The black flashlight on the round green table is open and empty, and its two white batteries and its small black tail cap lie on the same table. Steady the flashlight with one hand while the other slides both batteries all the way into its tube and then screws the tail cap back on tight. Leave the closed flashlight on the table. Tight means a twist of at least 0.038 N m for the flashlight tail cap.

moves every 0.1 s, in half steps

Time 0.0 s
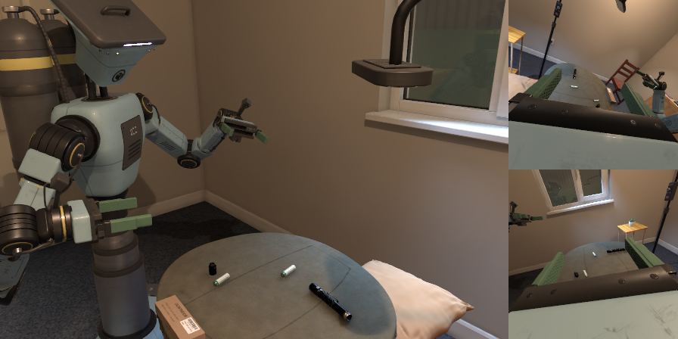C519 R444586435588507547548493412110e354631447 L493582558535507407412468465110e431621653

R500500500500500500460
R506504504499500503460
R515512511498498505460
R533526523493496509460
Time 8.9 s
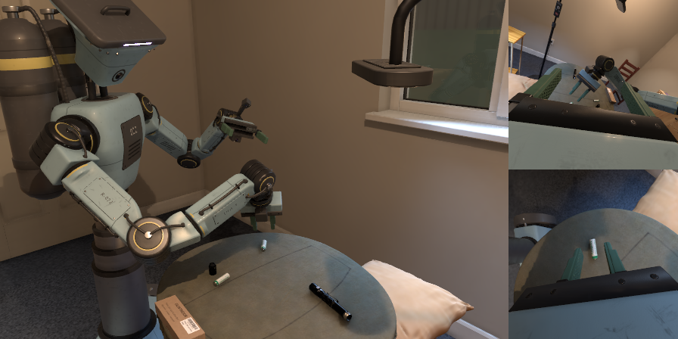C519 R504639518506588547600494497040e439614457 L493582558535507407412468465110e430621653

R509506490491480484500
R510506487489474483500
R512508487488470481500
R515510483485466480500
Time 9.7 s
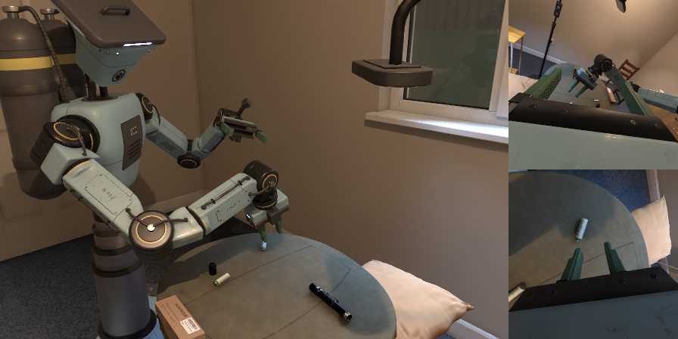C519 R510643511514594532582471550040e441610455 L493582558535507407412468465110e430621653

R521510472475448476500e507486495
R520510470473446476500e507488495
R521508468471444477500e506486493
R524508464469440478500e508484493
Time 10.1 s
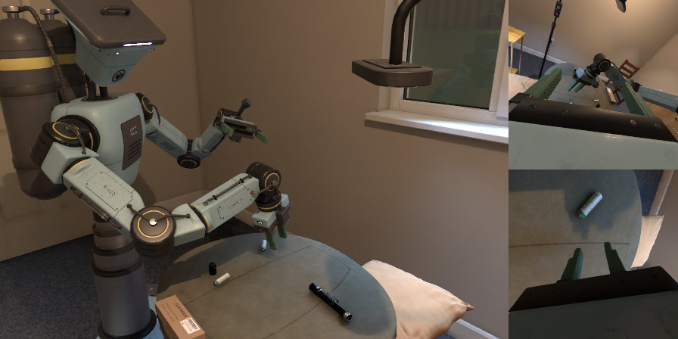C519 R515644504519596520549473583040e442607454 L493582558535507407412468465110e430621653

R523506462468438481500e508484494
R523506460467436483500e507486495
R525502460463434485500e507484495
R526502457462432485500e506482493
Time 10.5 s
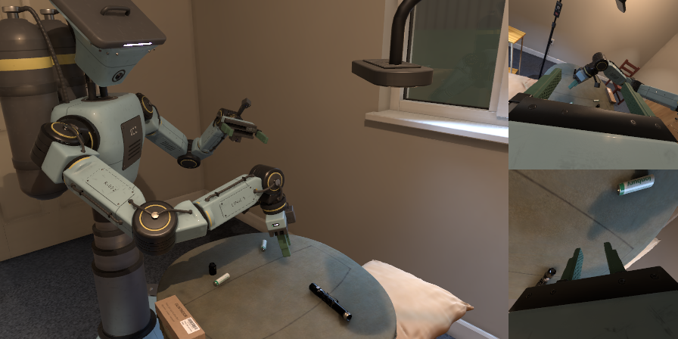C519 R520646496525597505501494600040e444604452 L493582558535507407412468465110e431621653

R525500455461432488500e506484493
R524498453460434493500e506484493
R524496453457434496500e506482493
R524494453455434497500e506482493
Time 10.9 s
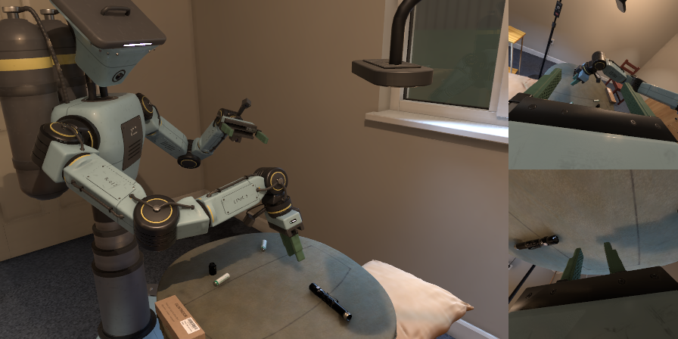C519 R525645486531595490454524585040e445600451 L493582558535507407412468465110e431621653

R522494454456434499500e503484492
R522492452456436503500e503484492
R522488452457440505500e504484494
R522486452455442507500e504484494
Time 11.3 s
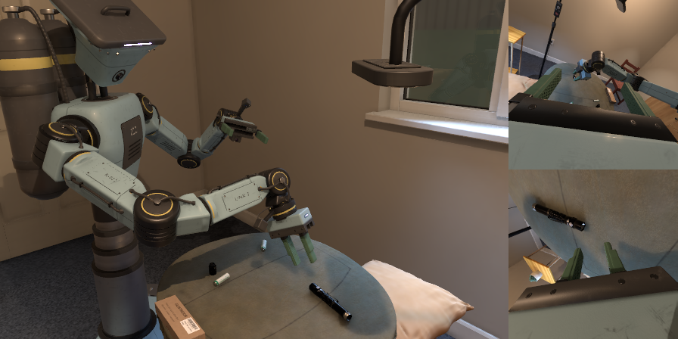C519 R530643476537590476422544545040e446597449 L493582559535507407412468465110e431621653

R520486455456444509500e504484494
R519486456457446511500e504484494
R517486458458448513500e502486495
R516484461459452515500e502484495
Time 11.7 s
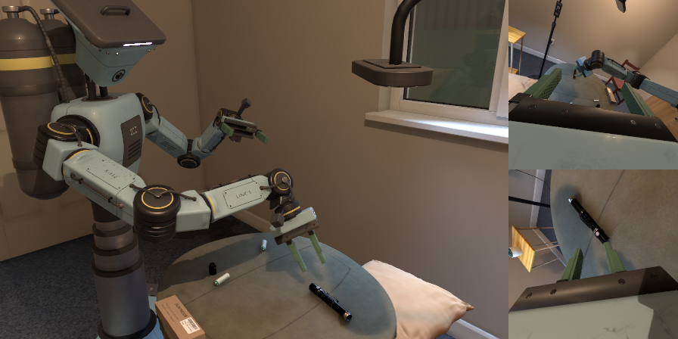C519 R534640466541583463410543496040e447593448 L493582558535507407412469465110e430621653

R515484462460456514500e502488495
R513482464463460515500e500490496
R512484465465464514500e500490496
R511486469467468514500e500490496
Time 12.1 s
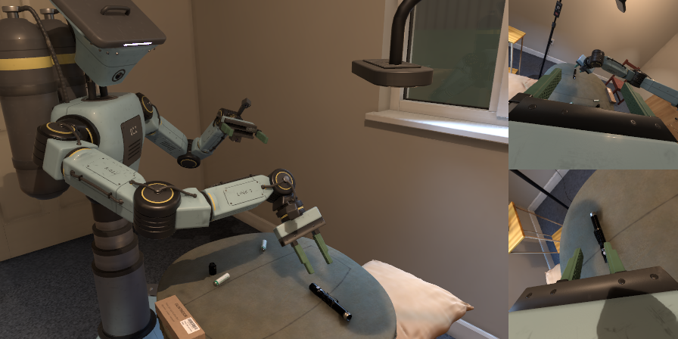C519 R537636459544577454412527460040e447591447 L493582558535507407412468465110e430621653

R508486473471472514500e500492496
R507486475475474512500e500492494
R508488477477478512500e500490496
R506490482480482510500e502494499
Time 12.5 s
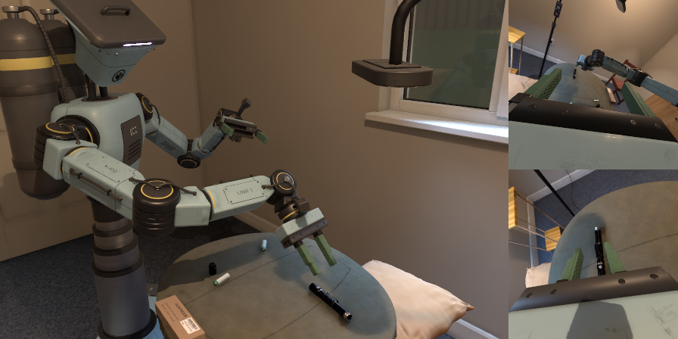C519 R538634453546572448419509442040e447589446 L493582558535507407412468465110e431621653

R505490487484486509500e502494499
R504492488488488507500e498496496
R503496492492492506500
R500498496494496502500
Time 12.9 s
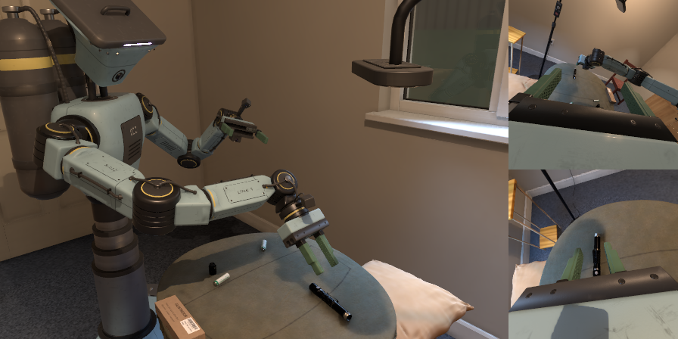C519 R539632451547570446424500435040e448588446 L493582558535507407412468465110e431621653

hold
R500500500
hold
hold
R503508497500500500504
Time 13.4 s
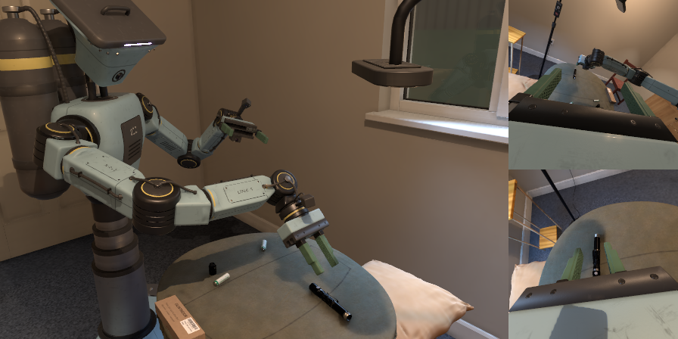C519 R539632451547569445424500435040e447588446 L493582558535507407412468465110e431621653

R507518491
R511532485
R514542481500502500500
R515546479
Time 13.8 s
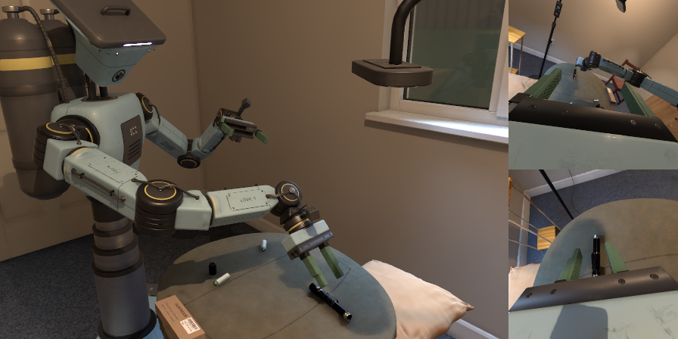C519 R542640448546569445423500436044e448590448 L493582558535507407412468465110e430621653

R515548479500502500500
R515546479
R514542481
R511536485
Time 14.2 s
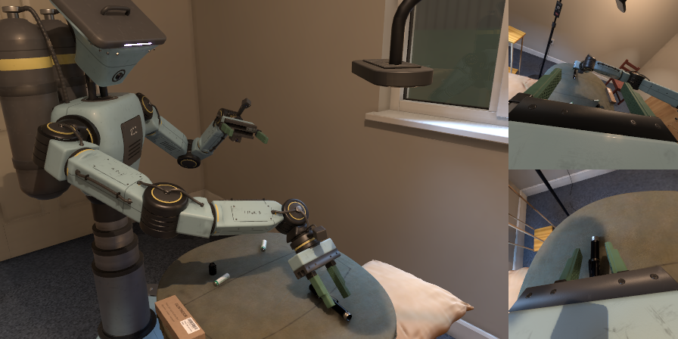C519 R545649443546570444423500436044e449594453 L493582558535507407412468464110e431621653

R508530488
R506522493
R505514496
R502508499
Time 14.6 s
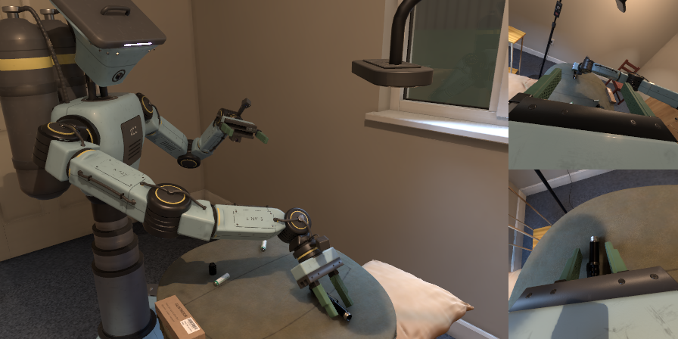C519 R546653442546569444423500436044e450596456 L493582558535507407412468465110e431621653

R500502500
R499500498
R499500498500502500460
R500500500500502500460
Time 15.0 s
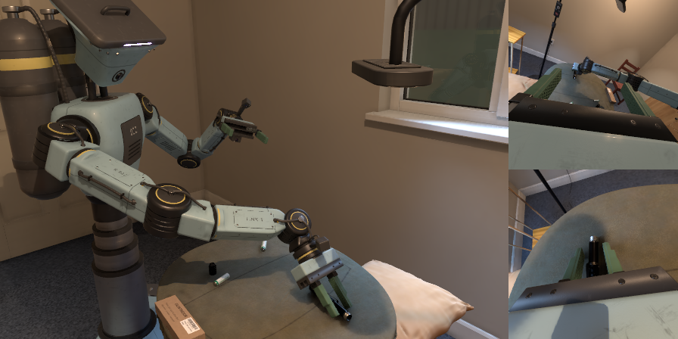C519 R546653442545569444423500437028e450596457 L493582558535507407412468465110e430621653

R501500502500500500465
R500500500
hold
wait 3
R500488500 L501512493506504500460
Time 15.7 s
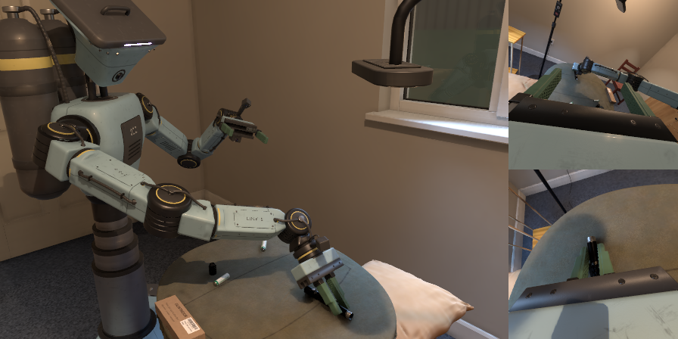C519 R546653442546569444423500437018e450596457 L493582558535507407412468465110e431621653

R498472501 L505528485512508497460
R494452507502496495500 L510550472522514495460
R486438519506488489500 L512570461533518495460
R474438532511480478500 L514580455539522495469
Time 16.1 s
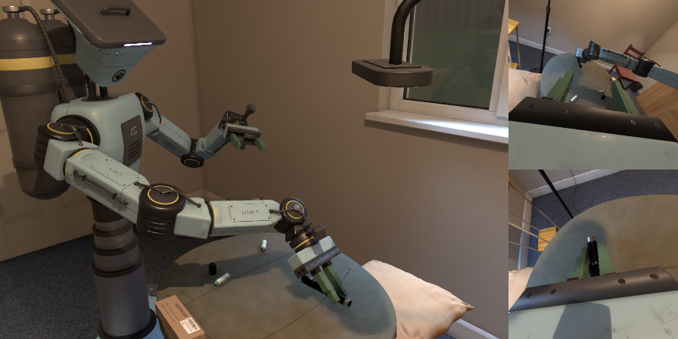C519 R544644444550568447425504434018e447593448 L495592553526521406408476469062e436620650

R462444544514474471500 L514584455539522495500
R451448555516468465500 L515588457541524494500
R446448563519466462500 L516590455543524493500
R443448567520464459500 L518590454543526493500
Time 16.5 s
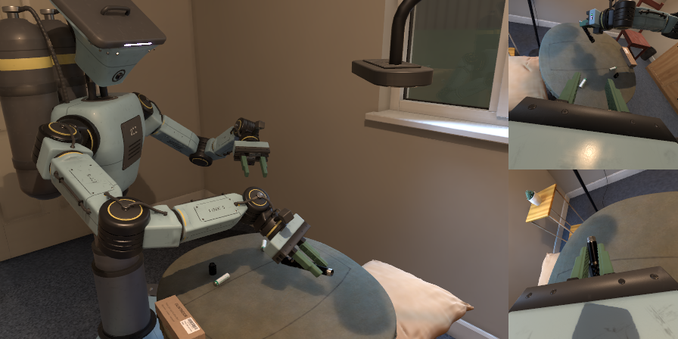C519 R535633455575558468445528421018e432593430 L498610543512548413403488481046e447616642

R443446567520462459500 L516592455543526493500
R441444567520462459500 L517590456543524493500
R437442569520462459500 L517590458543524493500
R437442569520462459500 L518586460543524493500
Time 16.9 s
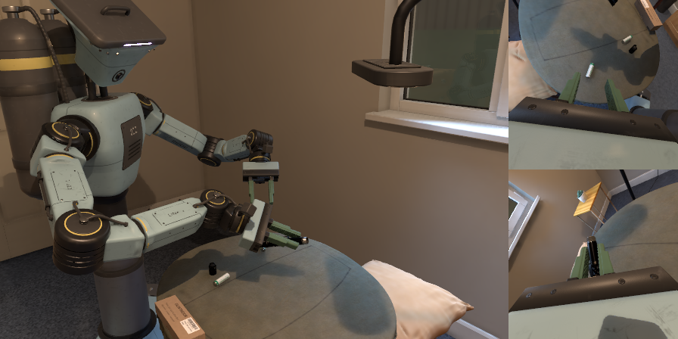C519 R522621469594535498479551417018e416594419 L502630534499572431400497498046e457612628

R437442569519462458500 L517580463538522493500
R435442568519462458500 L512560471528516495500
R432440567520462459500 L508540482520512496500
R432440567518462460500e449528497 L505518491512506497500
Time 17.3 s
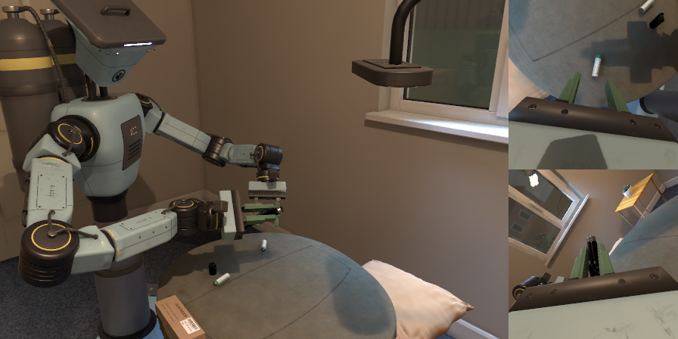C519 R508609483596505527518563424018e403598415 L505643527494586449401500511046e463608615

R433442564518464460500e453538506
R437448558517466463500e454556519 L500500500
R444454549515470468500e460558525
R452464541512476471500e478536515
